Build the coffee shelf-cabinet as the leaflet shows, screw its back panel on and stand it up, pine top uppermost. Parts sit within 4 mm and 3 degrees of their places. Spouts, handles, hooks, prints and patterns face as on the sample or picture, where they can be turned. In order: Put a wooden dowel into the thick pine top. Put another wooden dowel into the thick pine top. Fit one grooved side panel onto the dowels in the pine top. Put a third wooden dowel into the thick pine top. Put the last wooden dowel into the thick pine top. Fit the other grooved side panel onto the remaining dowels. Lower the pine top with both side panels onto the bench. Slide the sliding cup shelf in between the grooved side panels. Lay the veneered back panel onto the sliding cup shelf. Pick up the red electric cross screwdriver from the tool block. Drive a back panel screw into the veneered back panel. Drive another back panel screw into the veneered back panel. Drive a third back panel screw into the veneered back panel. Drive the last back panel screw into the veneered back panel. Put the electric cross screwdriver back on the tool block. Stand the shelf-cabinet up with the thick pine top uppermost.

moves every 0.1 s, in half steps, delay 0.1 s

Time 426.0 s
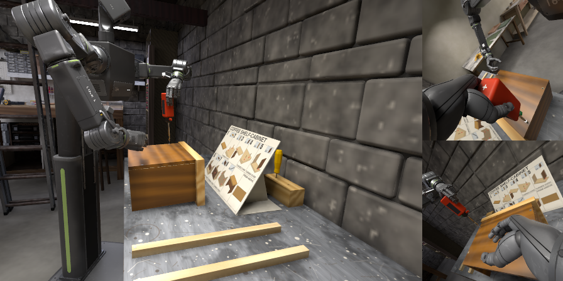C511 R434541451459522589591513538030t512518604i518561605m503561606r490562602l477563592e399464397 L456512516497600498510502599029t537480602i515434605m503444603r491464547l482465542e458469614

hold
hold
hold
L499508502
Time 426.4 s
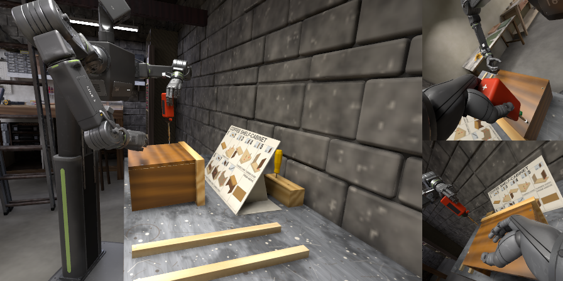C511 R434541451459522589591513538030t512518604i518561605m503561606r490562602l477563592e399464397 L456512516497600498510502599029t537480602i515434605m503444603r491464547l482465542e458469614

hold
hold
hold
hold
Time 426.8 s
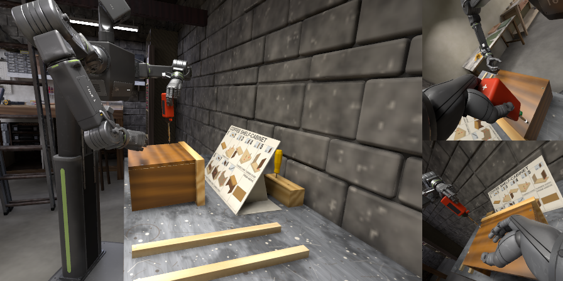C511 R434541451459522589591513538030t512518604i518561605m503561606r490562602l477563592e399464397 L456512516497600498510502599029t537480602i515434605m503444603r491464547l482465542e458469614

hold
hold
hold
hold
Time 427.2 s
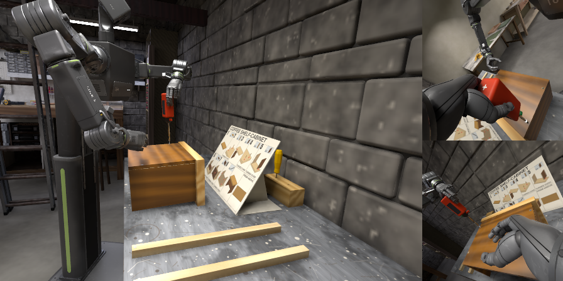C511 R434541451459522589591513538030t512518604i518561605m503561606r490562602l477563592e399464397 L456512516497600498510502599028t537480602i515434605m503444603r491464547l482465542e458469614

Lt491473492m501507498
hold
L498506504
L497510505
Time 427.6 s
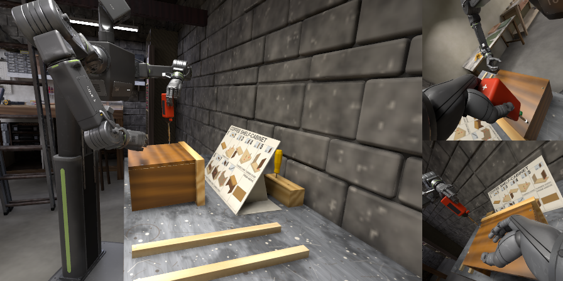C511 R434541451459522589591513538030t512518604i518561605m503561606r490562602l477563592e399464397 L456512516497600498510502599029t537481602i515434605m503444603r491464547l482465542e458469614

L497512505
L497514505500502500500
hold
hold
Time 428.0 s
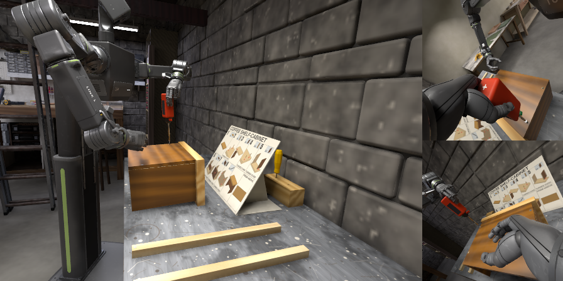C511 R434541451459522589591513538030t512518604i518561605m503561606r490562602l477563592e399464397 L456513516497600498510503599029t537480602i515434605m503444603r491464547l482465542e458470615

L500512504
L500512504t490473492i502516497
hold
L498512504
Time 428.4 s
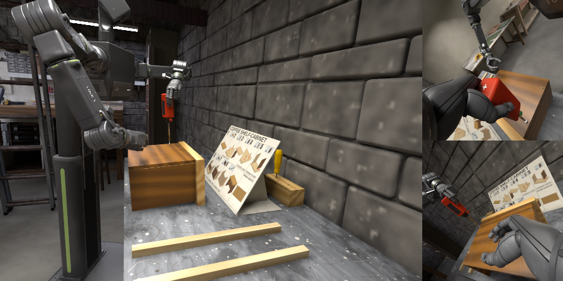C511 R434541451460522589591513538030t512518604i518561605m503561606r490562602l477563592e399464397 L456513516497600497510503599029t537480601i515434605m503444603r491464547l482465542e458470615

L498512504
L498512504500502500500
hold
hold
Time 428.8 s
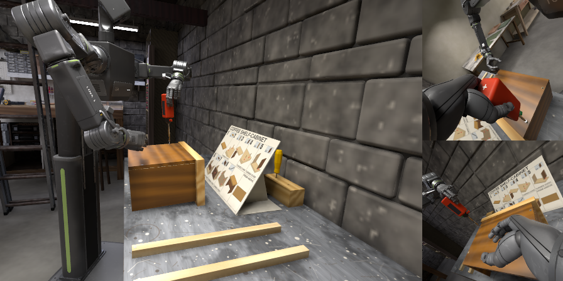C511 R434541451459522589591513538030t512518604i518561605m503561606r490562602l477563592e399464397 L456513517497600497510503599029t537480601i515434605m503444603r491464547l482465542e458470615

L498512504t489472492
hold
hold
L498512504
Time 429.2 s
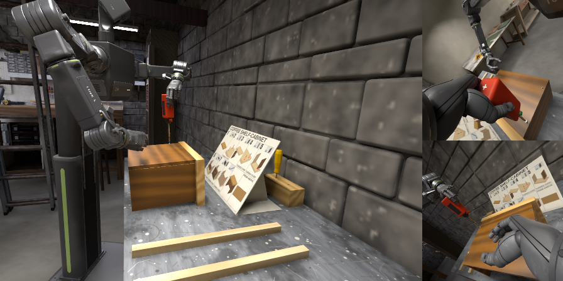C511 R434541451459522589591513538030t512518604i518561605m503561606r490562602l477563592e399464397 L456513517497600497510503599029t537480602i515434605m503444603r491464547l482465542e458470615

hold
hold
hold
L498512504
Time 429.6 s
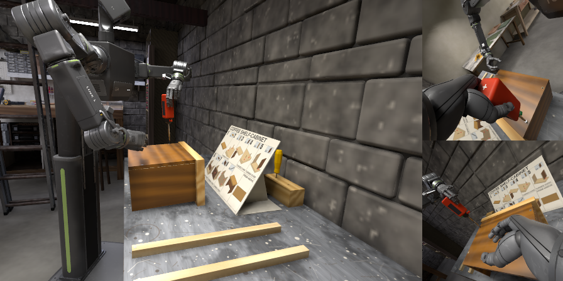C511 R434541451459522589591513538030t512518604i518561605m503561606r490562602l477563592e399464397 L456513517497600497510503599029t537480602i515434604m503444603r491464547l482465542e458470615

hold
hold
Lt488473492i503516497
L498512504
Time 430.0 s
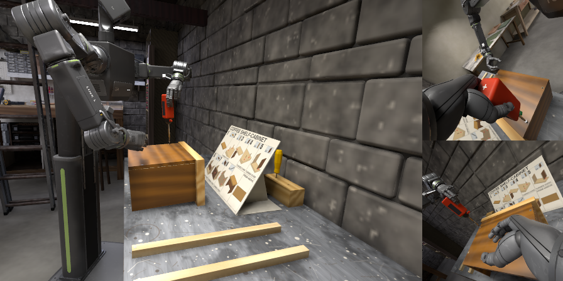C511 R434541451459522589591513538030t512518604i518561605m503561606r490562602l477563592e399464397 L456514517497600497510503599029t537480602i515434604m503444603r491464547l482465542e458470615

hold
hold
L498512504
hold
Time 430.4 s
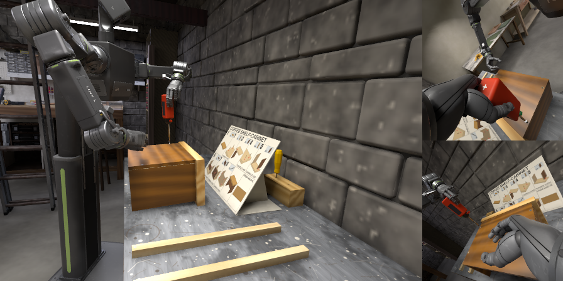C511 R434541451459522589591513538030t512518604i518561605m503561606r490562602l477563592e399464397 L456514517497600497510503599029t537481602i516434605m504443603r491464547l482465542e458471615

hold
hold
L499512502
hold
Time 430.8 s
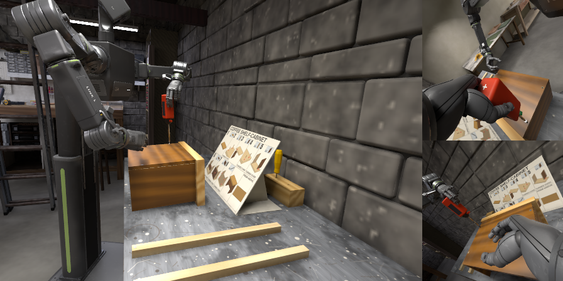C511 R434541451459522589591513538030t512518604i518561605m503561606r490562602l477563592e399464397 L456514517497600497510503599029t537481602i516434605m504443603r491464547l482465542e458471615

L498512504
hold
L498514504
hold
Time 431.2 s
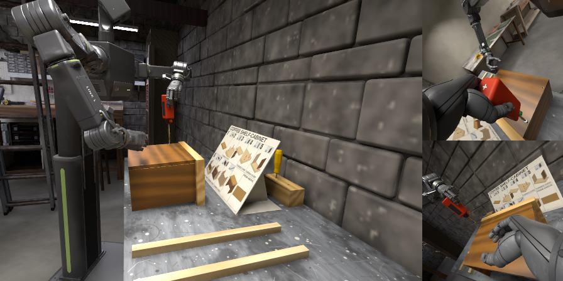C511 R434541451459522589591513538030t512518604i518561605m503561606r490562602l477563592e399464397 L456514517497600497510503599029t537481602i516434605m504443603r491464547l482465542e458471615

hold
hold
hold
hold
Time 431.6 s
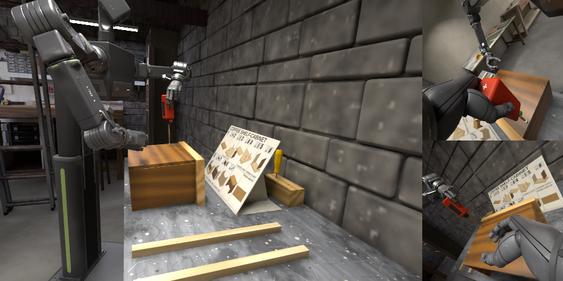C511 R434541451459522589591513538030t512518604i518561605m503561606r490562602l477563592e399464397 L456514517497600497510503599029t537481602i516434604m504444603r491464547l482465542e458471615

hold
L496514503
hold
hold
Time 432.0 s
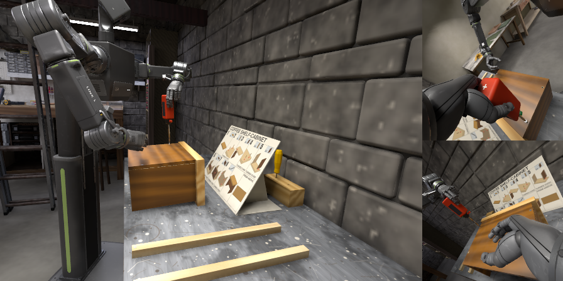C511 R434541451459522589591513538030t512518604i518561605m503561606r490562602l477563592e399464397 L456514517497600497510503599029t537481602i516434604m504444603r491464547l482465542e458471615

L498514504t487472492m500508497
hold
hold
hold
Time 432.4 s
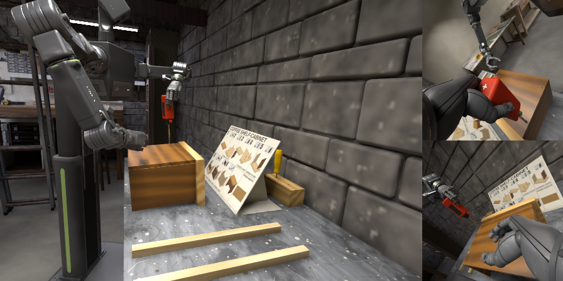C511 R434541451459522589591513538030t512518604i518561605m503561606r490562602l477563592e399464397 L456515517497600497510503599029t537480602i516434604m503444603r491464547l482465542e458471615

hold
L499514502
hold
hold
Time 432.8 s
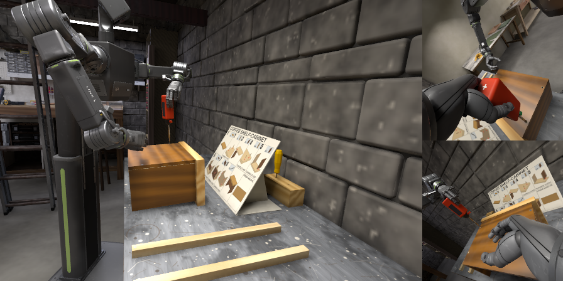C511 R434541451459522589591513538030t512518604i518561605m503561606r490562602l477563592e399464397 L456515517497600497510503599029t537480602i516434604m503444603r491464547l482465542e458471615

hold
hold
hold
hold
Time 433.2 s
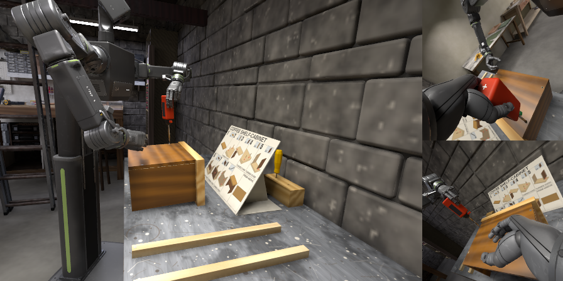C511 R434541451459522589591513538030t512518604i518561605m503561606r490562602l477563592e399464397 L456515516496600497510503599029t537480602i516434604m503444603r491464547l482465542e458471615

hold
hold
L500514504500502500500
L500516504
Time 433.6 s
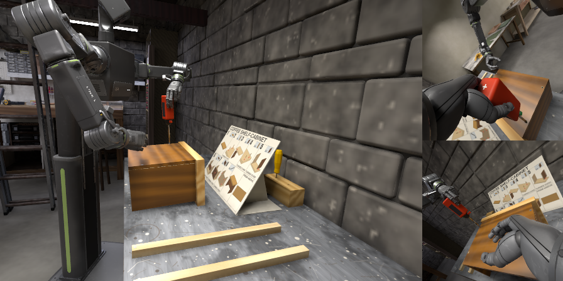C511 R434541451459522589591513538030t512518604i518561605m503561606r490562602l477563592e399464397 L456515517496600497510503600029t537480602i516434604m503444603r491464547l482465542e458471615

L500518504
Lt482471491m502508497
hold
hold
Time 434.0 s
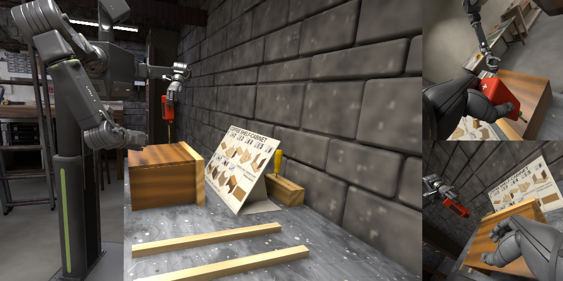C511 R434541451459522589591513538030t512518604i518561605m503561606r490562602l477563592e399464397 L456515517496600497509503600029t536481602i516434604m503444603r491464547l482465542e458471615

hold
L498518504
L498518504500504500500
hold
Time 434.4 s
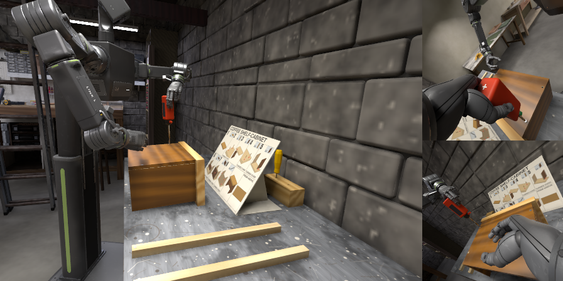C511 R434541451459522589591513538030t512518604i518561605m503561606r490562602l477563592e399464397 L457515517496600497509503600030t535481602i516434604m504443603r491464547l482465542e458471615

hold
hold
hold
hold
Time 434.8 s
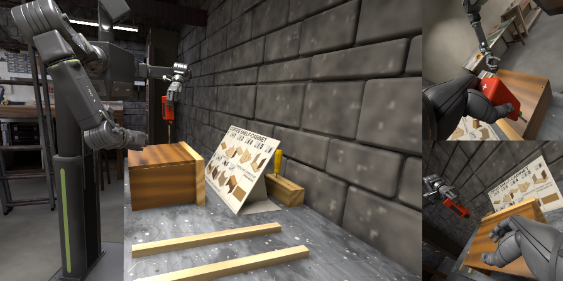C511 R434541451460522589591513538030t512518604i518561605m503561606r490562602l477563592e399464397 L457515517496600497509503600030t535481602i516434604m504443603r491464547l482465542e458472615

L496518503
hold
hold
L499518502
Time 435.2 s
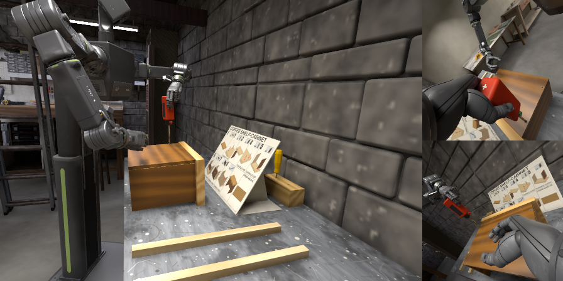C511 R434541451459522589591513538030t512518604i518561605m503561606r490562602l477563592e399464397 L456516517496600497509503600030t535481602i516434604m504443603r491464547l482465542e458472615

hold
hold
L498518504
hold
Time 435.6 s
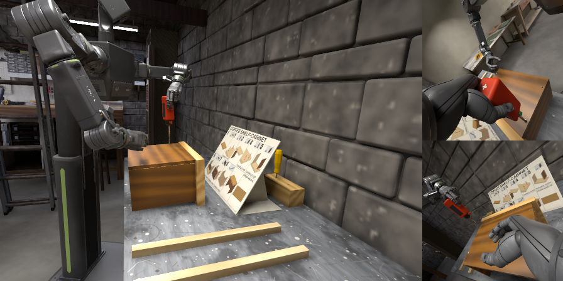C511 R434541451460522589591513538030t512518604i518561605m503561606r490562602l477563592e399464397 L457516517496600497509503600030t536481602i516434604m504443603r491464547l482465542e458472615

hold
hold
hold
L498518504
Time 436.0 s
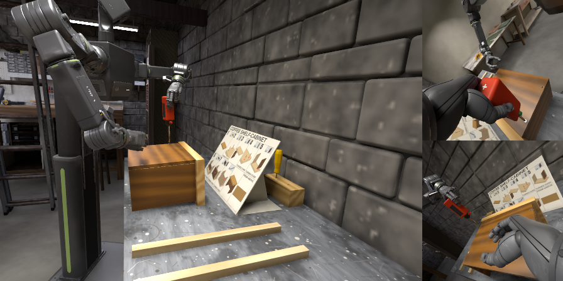C511 R434541451459522589591513538030t512518604i518561605m503561606r490562602l477563592e399464397 L457516517496600497509503600030t536481602i516434604m504443603r491464547l482465542e458472615

hold
hold
L497518501
hold
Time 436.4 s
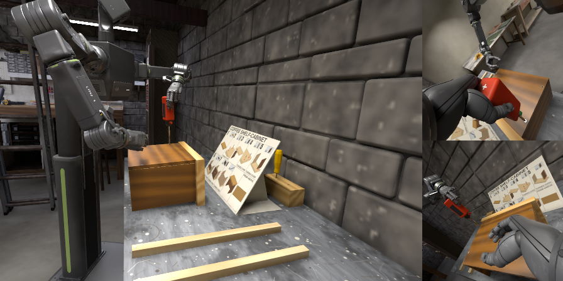C511 R434541451459522589591513538030t512518604i518561605m503561606r490562602l477563592e399464397 L457516517496600497509503600030t536481602i516434604m504443603r491464547l482465542e458472615

L496518503
L498518504
hold
L498520504
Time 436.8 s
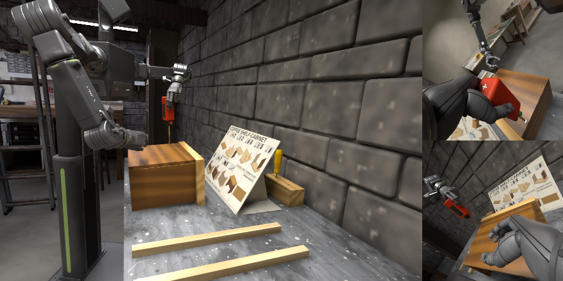C511 R434541451459522589591513538030t512518604i518561605m503561606r490562602l477563592e399464397 L457516517496600497509503600030t536481602i516434604m504443603r491464547l482465542e458472615

hold
hold
hold
hold
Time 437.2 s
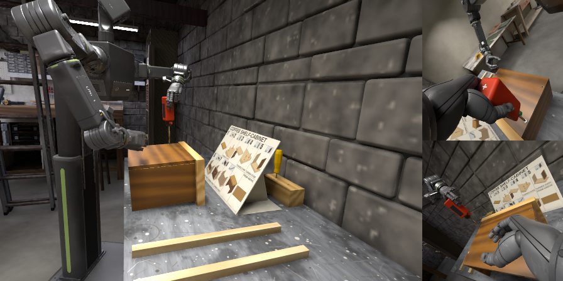C511 R434541451459522589591513538030t512518604i518561605m503561606r490562602l477563592e399464397 L457516517496600497509504600030t536481602i516434604m504443603r491464547l482465542e458472615

hold
L498520504
hold
hold
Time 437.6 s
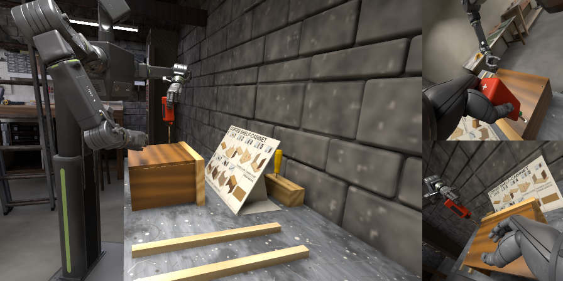C511 R434541451459522589591513538030t512518604i518561605m503561606r490562602l477563592e399464397 L457517517496600497509504600030t536481602i516434604m504443603r491464547l482465542e458472615

hold
hold
L499520502
hold
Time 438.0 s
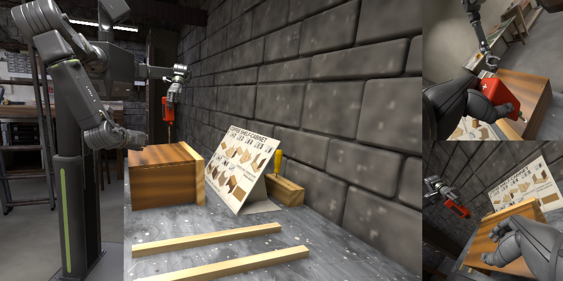C511 R434541451460522589591513538030t512518604i518561605m503561606r490562602l477563592e399464397 L457517517496600497509504600030t536481602i516434604m504443603r491464547l482465542e458473615

hold
hold
hold
hold
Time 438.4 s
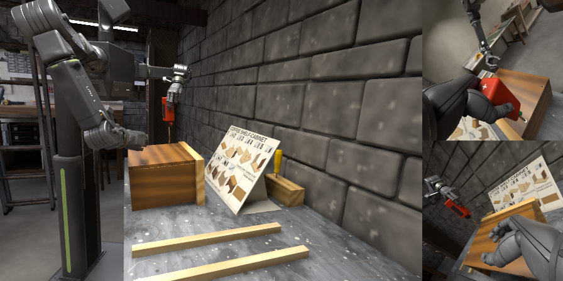C511 R434541451460522589591513538030t512518604i518561605m503561606r490562602l477563592e399464397 L457517517496600497509503600030t536481602i516434604m504443603r491464547l482465542e458473615

hold
hold
hold
hold
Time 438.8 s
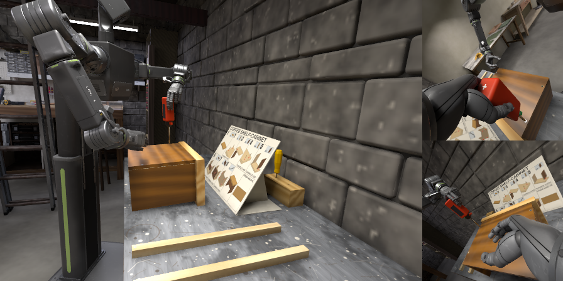C511 R434541451459522589591513538030t512518604i518561605m503561606r490562602l477563592e399464397 L457517517496600497509503600030t536481602i516434604m504443603r491464547l482465542e458473615

hold
L496520503
hold
hold
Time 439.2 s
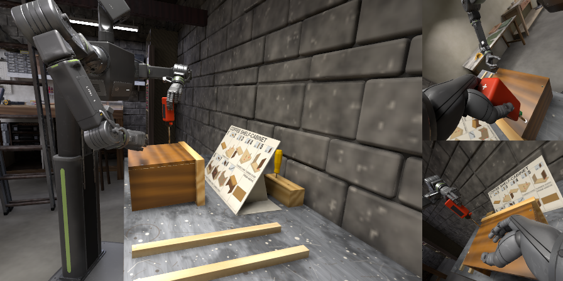C511 R434541451459522589591513538030t512518604i518561605m503561606r490562602l477563592e399464397 L457517517496600497509504600030t536481602i516434604m504443603r491464547l482465542e458473615

L498520504
hold
L498522504
hold
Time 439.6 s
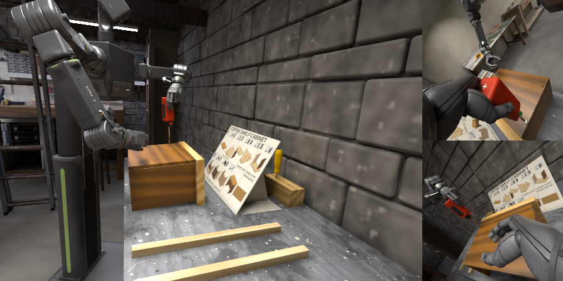C511 R434541451460522589591513538030t512518604i518561605m503561606r490562602l477563592e399464397 L457517517496600497509504600029t536481602i516434604m504443603r491464547l482465542e458473615

L498522504
hold
hold
hold
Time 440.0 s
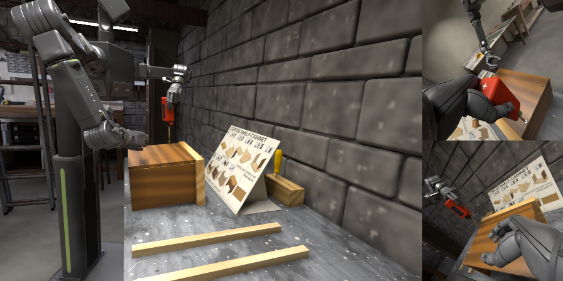C511 R434541451460522589591513538030t512518604i518561605m503561606r490562602l477563592e399464397 L457517517496600497508504600029t537481601i516434604m504443603r491464547l482465542e458473615

hold
hold
hold
hold
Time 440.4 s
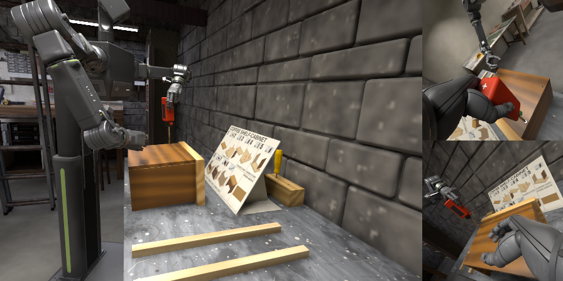C511 R434541451460522589591513538030t512518604i518561605m503561606r490562602l477563592e399464397 L457517517496600496508504600029t537481601i516434604m504443603r491464547l482465542e458473615

hold
hold
L500524504
hold
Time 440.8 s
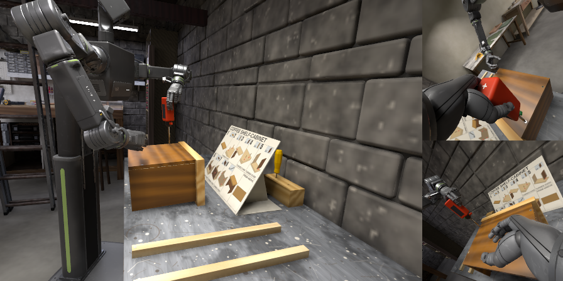C511 R434541451460522589591513538030t512518604i518561605m503561606r490562602l477563592e399464397 L457517517496600496508504600029t537481601i516434604m504443603r491464547l482465542e458473615

hold
hold
hold
hold
hold
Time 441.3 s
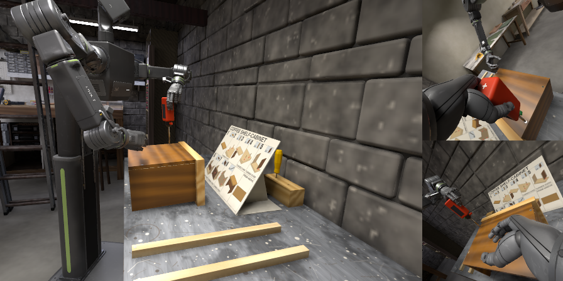C511 R434541451460522589591513538030t512518604i518561605m503561606r490562602l477563592e399464397 L457517517496600496508504600029t538480601i515434604m504444603r491464547l482465542e458473615

L498510504
L496496503
L497484501
L496472503
L501466512500498500500t489469490i502516498m500512496
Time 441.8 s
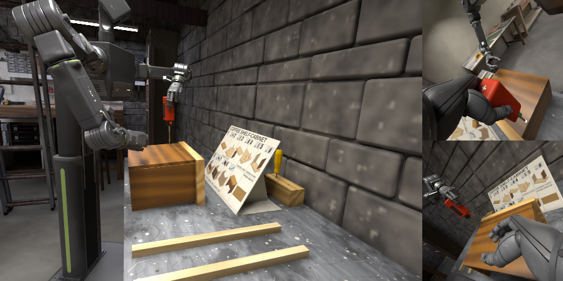C511 R435541451459522589591513538030t512518604i518561605m503561606r490562602l477563592e399464397 L457516517496600498509503600033t528483603i517433605m505440604r491464547l482465542e458472615

L508464527498490499500t496468488m500515494
L530480559498474499500t500468488i500517497e462486559
L550500589497462501500e442498580
L570518609497450501500t501468488i498518497e429506589
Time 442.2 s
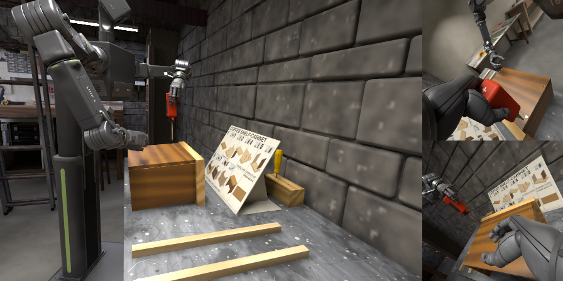C511 R434541450459522589591513539030t512518604i518561605m503561606r490562602l477563592e399464397 L460511522496600497501503600034t526483604i519433605m505439605r491464547l482465542e455470619

L576526614497446501500
L581530612497444501500t500469488
L583530609497444501500
L585532605499444502500
